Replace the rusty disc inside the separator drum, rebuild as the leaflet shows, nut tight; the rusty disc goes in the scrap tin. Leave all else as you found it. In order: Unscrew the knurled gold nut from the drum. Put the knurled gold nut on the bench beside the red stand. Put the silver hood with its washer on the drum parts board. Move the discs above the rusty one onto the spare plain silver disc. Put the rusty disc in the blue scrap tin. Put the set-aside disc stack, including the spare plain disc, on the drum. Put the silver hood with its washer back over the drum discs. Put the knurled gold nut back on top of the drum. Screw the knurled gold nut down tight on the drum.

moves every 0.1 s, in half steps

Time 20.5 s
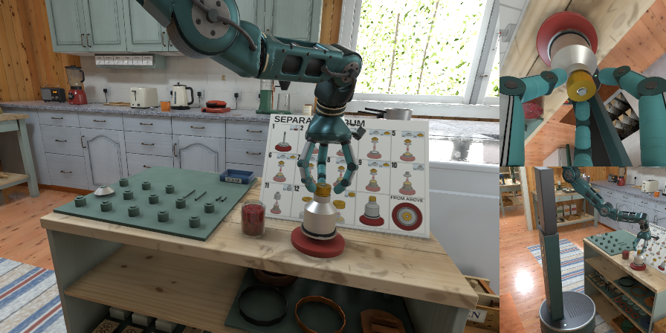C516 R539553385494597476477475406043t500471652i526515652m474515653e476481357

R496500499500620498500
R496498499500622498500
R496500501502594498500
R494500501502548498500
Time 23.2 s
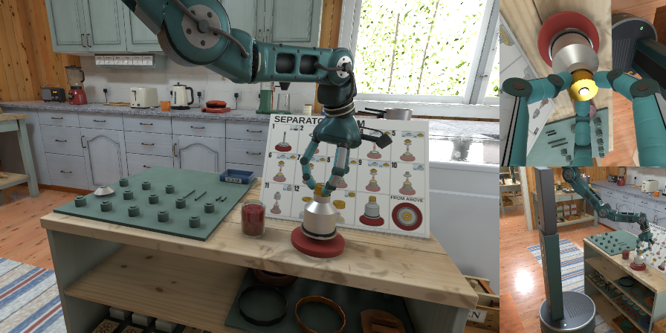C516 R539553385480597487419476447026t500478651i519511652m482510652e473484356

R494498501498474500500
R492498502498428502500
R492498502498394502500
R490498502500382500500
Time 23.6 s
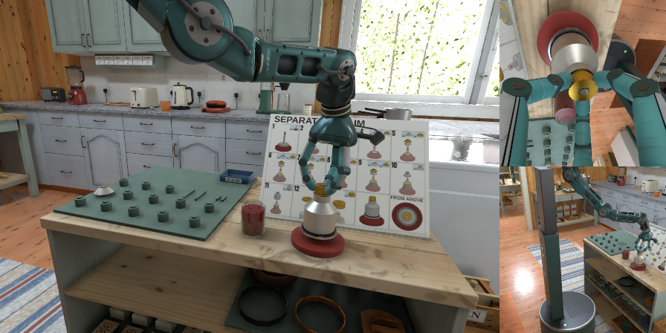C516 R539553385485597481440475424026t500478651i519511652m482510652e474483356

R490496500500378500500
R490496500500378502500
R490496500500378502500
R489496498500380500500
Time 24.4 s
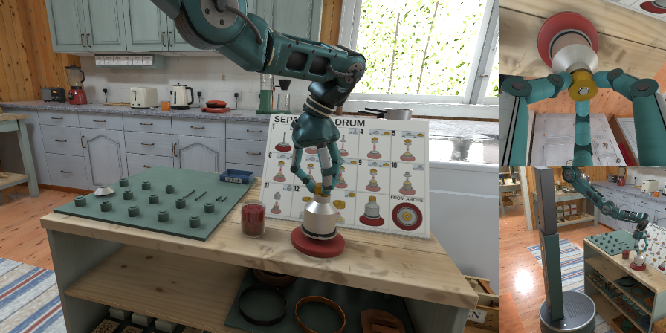C516 R538553385522597491589476461026t500478651i519511652m482510652e480477358

R489494496498380500500
R489494494500378500500
R489494494500378500500
R491494496500378498500
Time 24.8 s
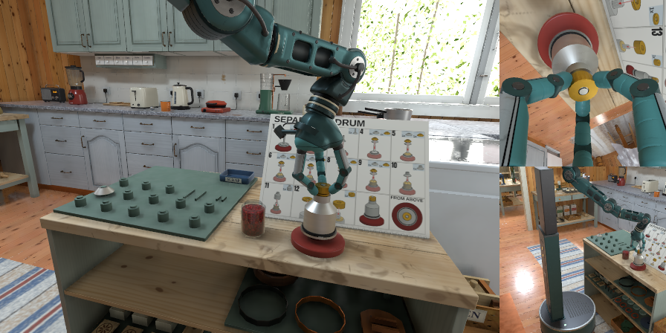C516 R539553384520597511588477541026t500478651i519511652m482510652e481474360

R491496496499380496500
R493496495499378496500
R493496497500378498500
R494496499500378498500
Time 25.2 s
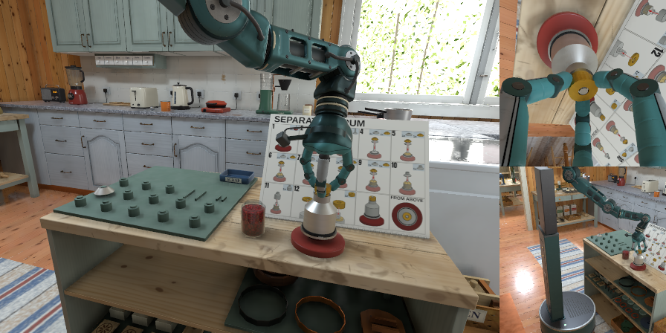C516 R539553385505597524527476593026t500478651i519511652m482510652e479476360

R496496499500378498500
R496496499501378496500
R496496501501376496500
R496496501502376498500
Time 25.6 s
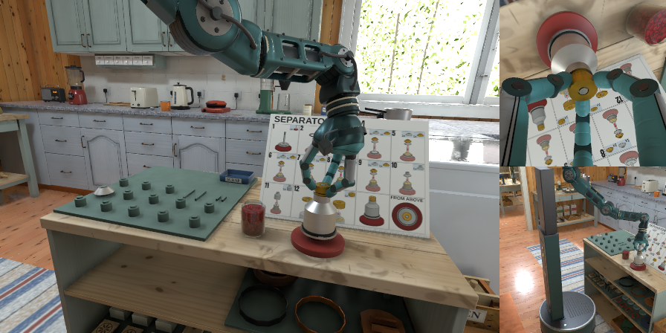C516 R539553385485597520447475581026t500478651i519511652m482510652e476480359

R497498503500378498500
R495498503502378498500
R495496503502378498500i468480476
R495498503502378500500
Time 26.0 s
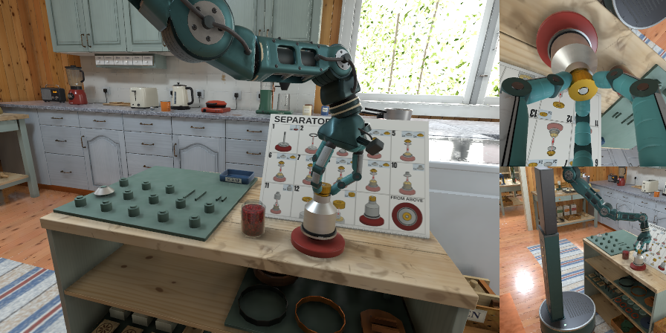C516 R539553385475597502404475511026t500478651i519511652m483510652e474483358

R495498503502406500500
R495498503502452498500
hold
R496498501500498500500
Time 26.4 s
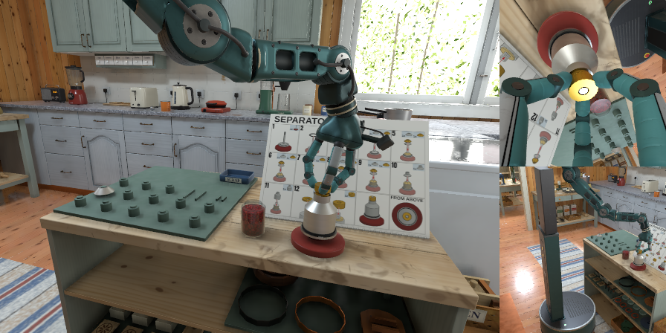C516 R539553385477597492408476470026t500478651i519511652m483510652e473484357

hold
Rt500526486i468480476
Rt500514494i482489490m518489490
Rt500499500i499500500m501500500
Ri501500500m499500500
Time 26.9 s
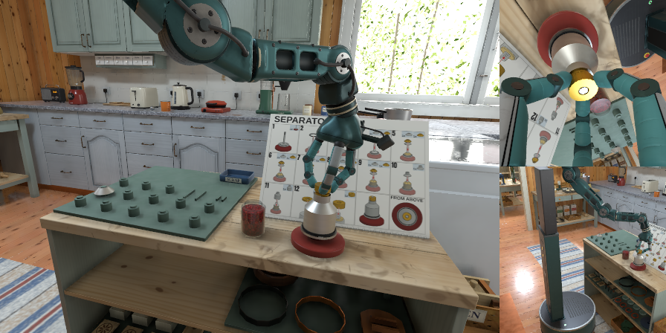C516 R539553385477597492408476470029t500477651i520512652m481511652e473484357

Rt500499500i501501500m499501500
R494498501500500500500t500499499i501501499m499501499
Rt500498499i501501499m499501499
R494500499t500496499i502501499m497502499
Rt500497500m498501500
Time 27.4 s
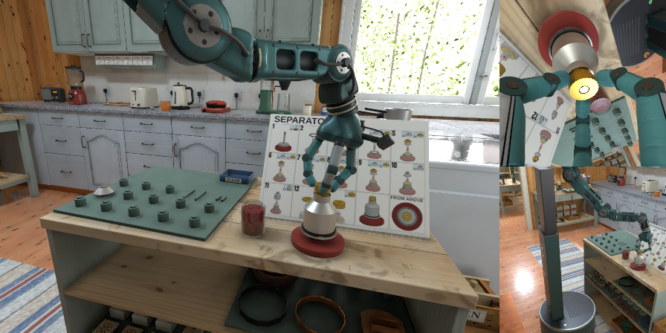C516 R539552385477597492408476470033t500475651i522513652m480512652e473484357

Rt500500501
Rt500500502i502501501m497502501
Rt500499501i502501501
Rt500498501m497502501
R496500499500524500500t500498500
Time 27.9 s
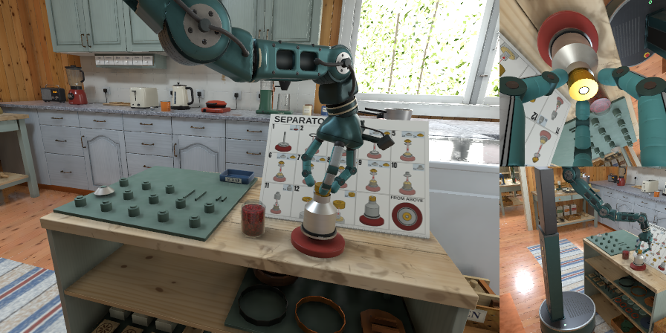C516 R539553385477597492407476471040t500472652i525514652m475514652e473484357

R495498495500570500500
R493498495500606500500t500499500
R493500495500620500500
R493500497500620500500
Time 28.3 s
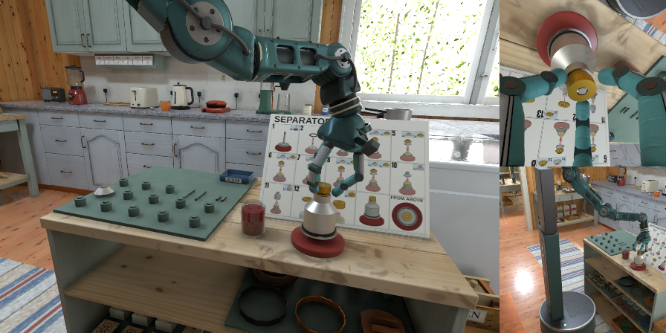C516 R539553384477597511412475541042t500471652i525514652m475515653e474483358

R493498497498620500500
R491498498498622500500
R489498498498620498500
R487500497498620500500
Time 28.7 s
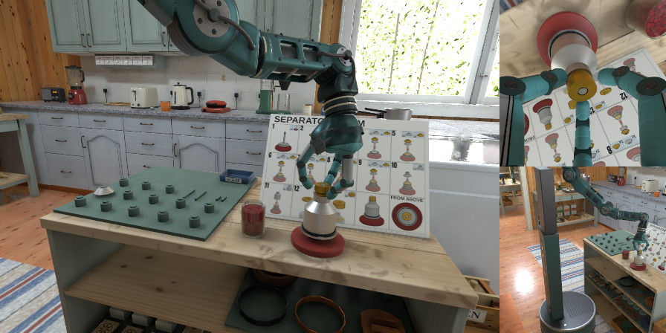C516 R538553385493597524473476593042t500471652i525514652m475515653e476480359

R487498499498620500500
R489496498498622500500
R487496499500620500500
R489496498500620500500
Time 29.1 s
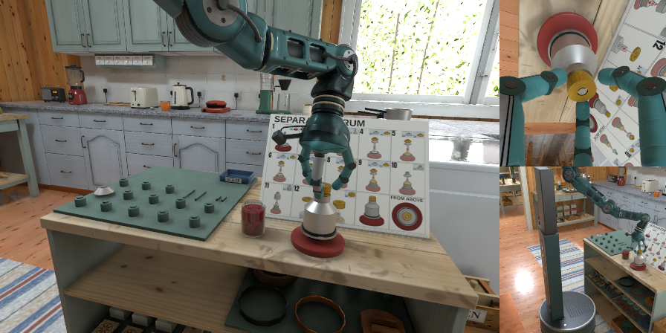C516 R538552385511597522545476586042t500471652i525514652m475515653e479477360

R487498499500620500500
R490496500498620500500
R490496500500620500500
R492496500500622500500
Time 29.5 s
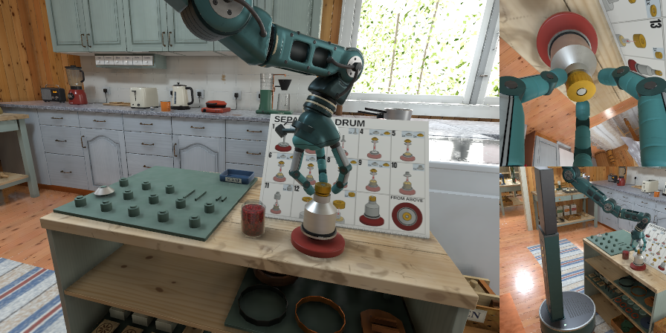C516 R538553385524597503596476513042t500471652i525514652m475515653e481474360

R489498498500622500500
R492496500500620500500
R492498500500620500500
R494498501500620498500
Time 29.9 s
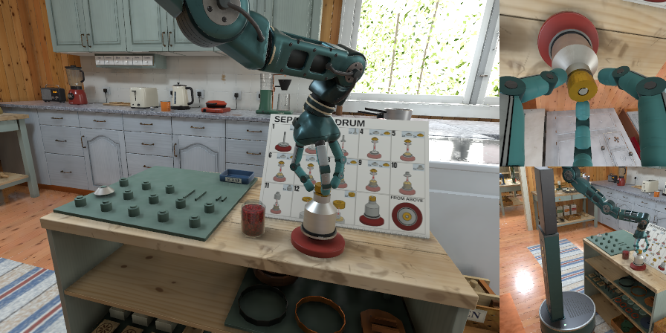C516 R539553385519597485579476443042t500471652i525514652m475515653e480477358

R494500499500620498500
R494500499502620498500
R496500499502620500500
R498498500500620500500
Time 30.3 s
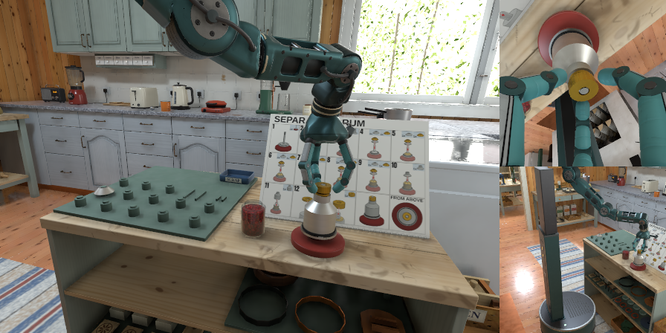C516 R538553385499597476498476403042t500471652i525514652m475515653e476481356

R498498498500620500500
R496500499500620498500
R496500499500620498500
R496500501500596498500
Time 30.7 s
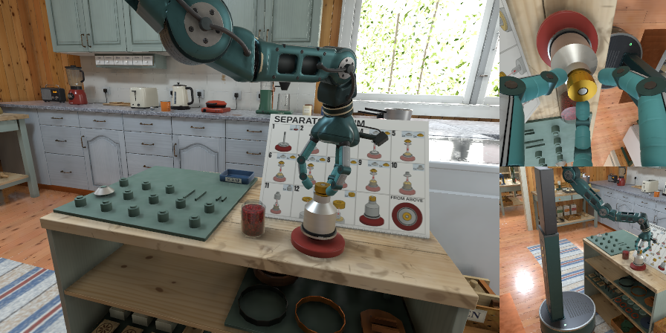C516 R539553385481597485426476438042t500471652i525514652m475515653e474484356

R496500501500550498500
hold
hold
hold
Rt500504500i496498500m505497500
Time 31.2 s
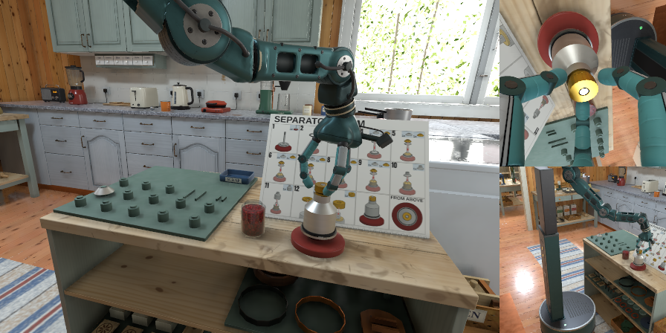C516 R539553385480597487419476447042t500471652i525514652m475515653e473484357

R494498501
Rt500504500i496498500
Rt500504500i496498500m505497500
R494498499t500504500i496498500
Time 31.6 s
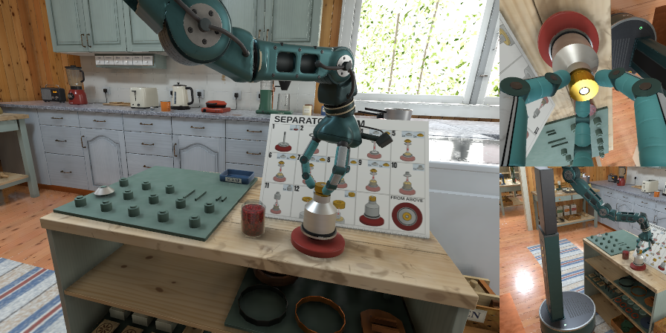C516 R539553385480597487419476447031t500475652i521512653m480511653e474484357

Rt500501500i499499499m502499499
Rt500509496i487493494m512493493
R494500499t500519491i476486486m524486485
Rt500526486i469482478m531482478
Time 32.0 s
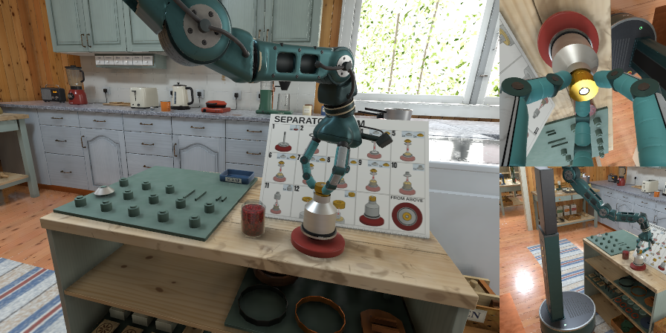C516 R539553385480597487419476447027t500478651i519511651m482510652e473484357

Ri469482478m531482478
Rm531482477
Rt500525487i469482478m532482477
Rt500525486i468482477m532481476
Rt500526486
R492496502500474500500i468481476m533481475
R490496502500428502500
R490496502500394502500
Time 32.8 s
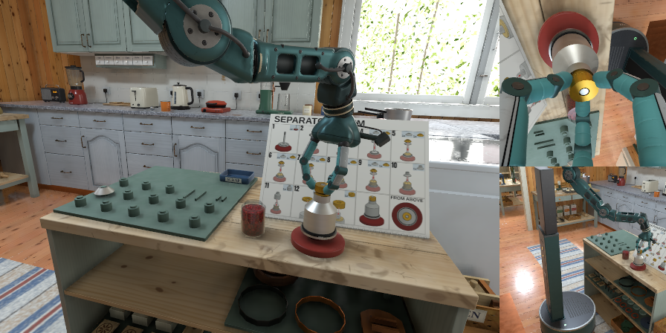C516 R539553385483597483432476431026t500478651i519511651m482510652e474484356

R488496501500382500500
R488496501500378500500
R487496499500378500500
R487496499500378502500
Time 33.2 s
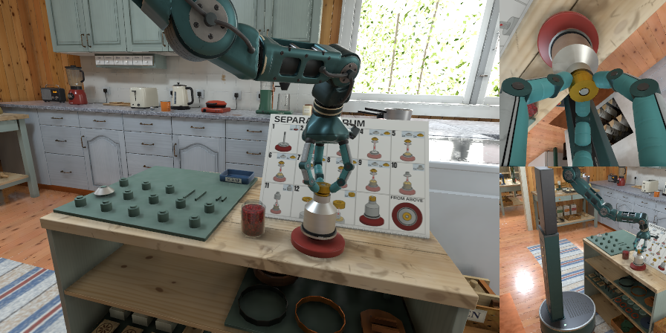C516 R538553385502597476507475403026t500478651i519511651m482510652e476482356

R489496496500378502500
R489496496500380500500
R489494496500380500500
R489494494498378500500
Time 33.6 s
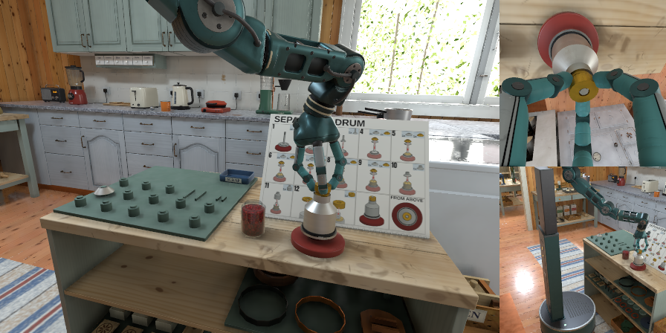C516 R538553385520597486578476443026t500478651i519511651m482510652e479478358

R489494494498378500500
R490494494500380500500
R490494494500382500500
R490494494500380500500
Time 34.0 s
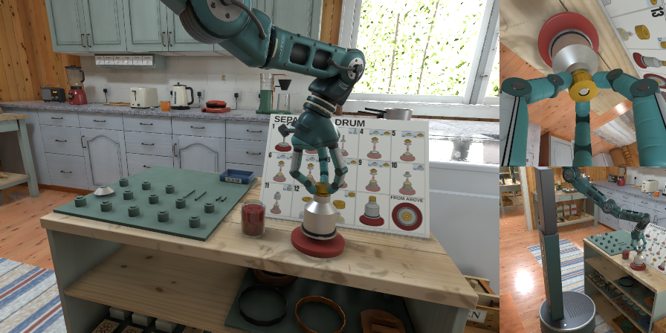C516 R538553385523597506595476522026t500478651i519511651m482510652e480475359

R493494495500380500500
R493494495500378500500
R493494497500380498500
R496496499502380498500
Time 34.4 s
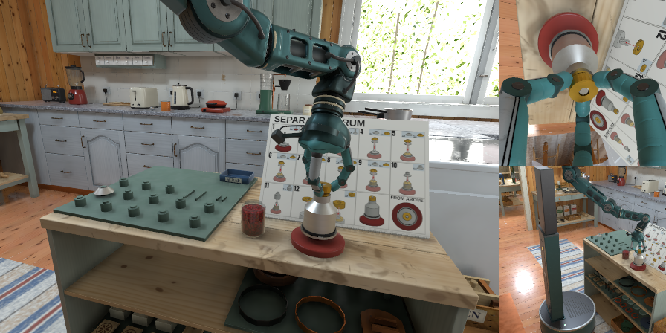C516 R538553384510597521546476586026t500478651i519511651m482510652e480476360

R496496499502378498500
R496496501502378498500
R496496501500378498500
R497496503500378500500
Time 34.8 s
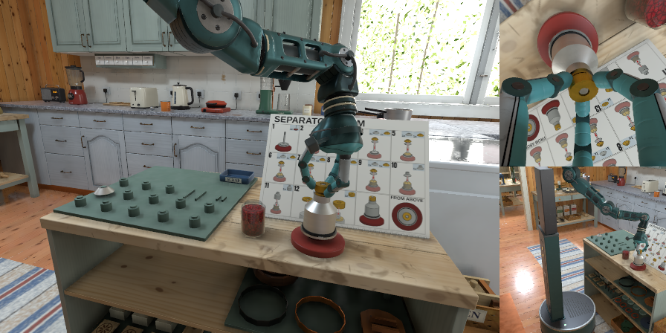C516 R539553384490597522465476590026t500478651i519511651m482510652e477479360

R497496503502378500500
R495496503502380500500
R495496503502380498500
R493496506502380500500
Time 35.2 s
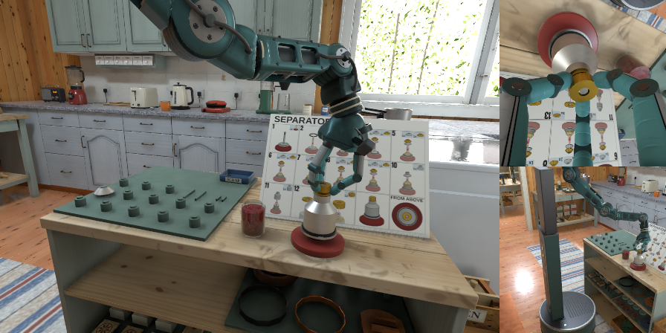C516 R539553385477597510412475541026t500478651i519511651m482510652e474483358

R493496506502380500500
R493496506502406500500
R493496504500452500500
R492496502500486500500
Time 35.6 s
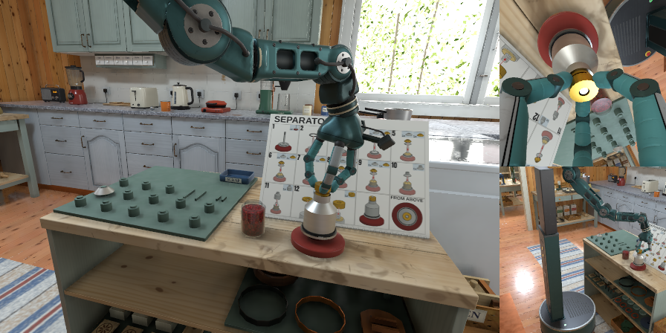C516 R539552385477597492408476471026t500478651i519511651m482510652e473484357

hold
hold
hold
Rt500514494i482490491m518489490
Rt500501500i499500500m501500500
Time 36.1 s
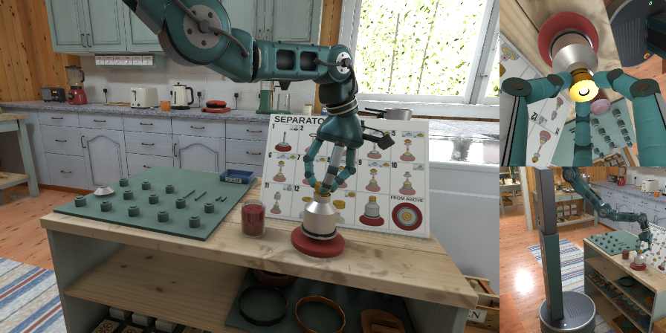C516 R539552385477597492408476470026t500478651i519511651m482510652e473484357

Rt500499500i501500500m499500500
Rt500499500i501500500m499501500
Rt500499499i501500499m499501499
R494500499t500498499i501501499m498501499
Rt500497499i502501499m497502500
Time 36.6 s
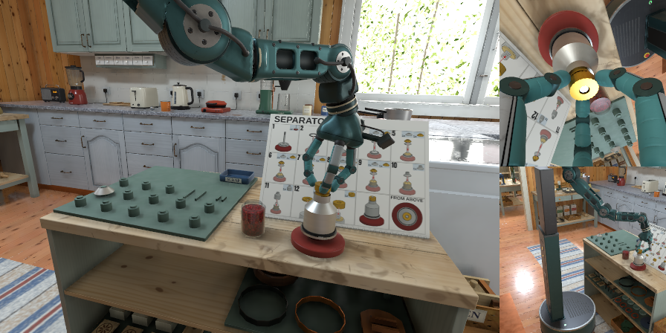C516 R539552385477597492408476470033t500475651i522513652m480512652e473484357

Rt500497500i502501499
Rt500499500
Ri502501500m497502500
Rt500499501i502501501
Rt500498501
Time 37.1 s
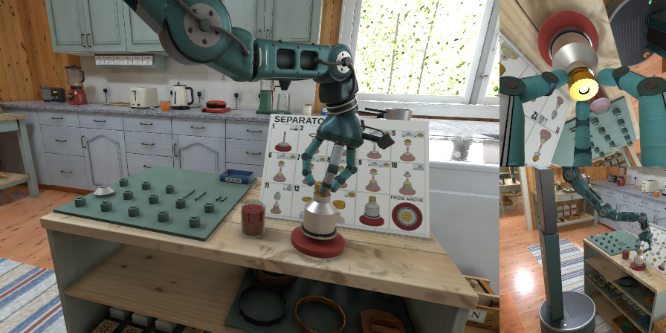C516 R539552385477597492408476470039t500472651i525514651m476514652e473484357

R493500497500524500500
R493500495500570500500m499501501
R493500495500606500500
R495498495500620500500
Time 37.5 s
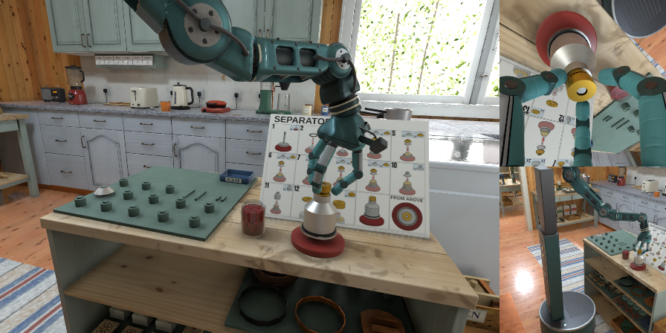C516 R538552384476597505405475521042t500471652i525515652m474515653e473484357

R495498497500622500500
R493498497498620500500
R489500498498620500500
R489498498498620498500
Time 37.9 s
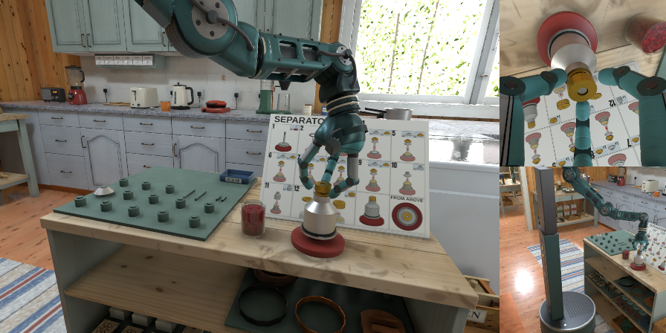C516 R539552384486597521446475580042t500471652i525515652m474515653e475481359

R489498498498620500500
R489498498498620500500
R489496498498620500500
R487496499500620500500
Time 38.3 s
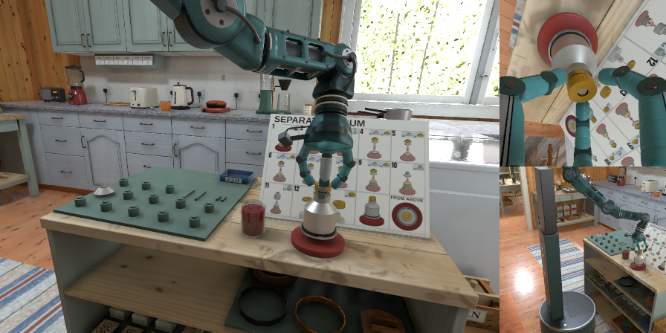C516 R538552385506597523525476594042t500471652i525515652m474515653e478477360

R489496498500620500500
R487498499500620500500
R488496501498620500500
R490496500500622500500
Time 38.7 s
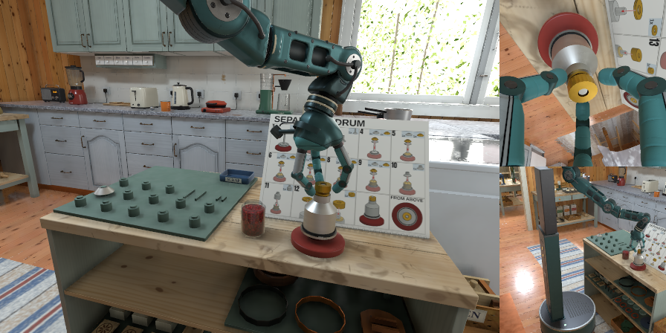C516 R538552385522597508591476533042t500471652i525515652m474515653e480475360

R492496500500620500500
R491498498500620500500
R492496500500620500500
R492498502500622500500
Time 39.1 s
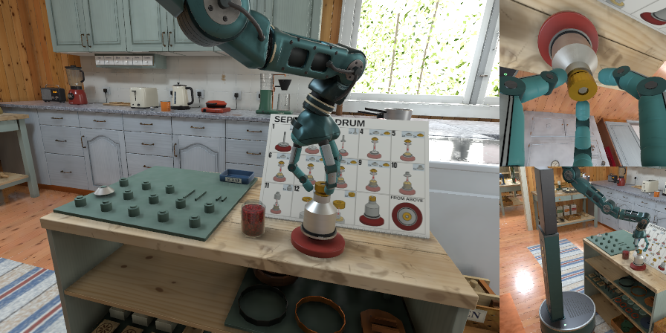C516 R538552385520597488584476452042t500471652i525515652m474515653e480476359

R494498501500622498500
R496498501500620498500
R496500499502620498500
R496500499502620500500
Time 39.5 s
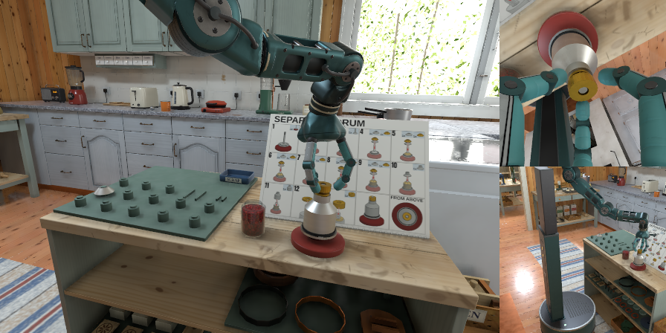C516 R539552385504597476518476405042t500471652i525515652m474515653e477480357

R496500499500620500500
R498498498500620500500
R496500499500620498500
R496500499500622498500
